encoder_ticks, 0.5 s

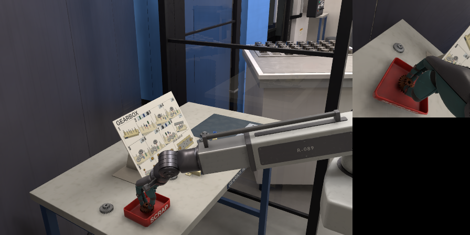R joints -29 77 125 -29 -51 52, 679 282 37, 0 0 -100, 99 -17 0, 19, tips 16 30 122, 23 65 123, 6 64 123, -8 29 64, -17 31 56. Torso joints 711. Base. Camera 22 999 778, 53 -75 -39, -82 -57 -3
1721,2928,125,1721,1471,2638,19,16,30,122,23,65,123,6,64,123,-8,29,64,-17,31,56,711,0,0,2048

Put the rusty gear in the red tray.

1720,2918,128,1717,1479,2645,5,16,29,122,23,64,123,6,63,123,-8,29,65,-17,31,57,711,0,0,2048
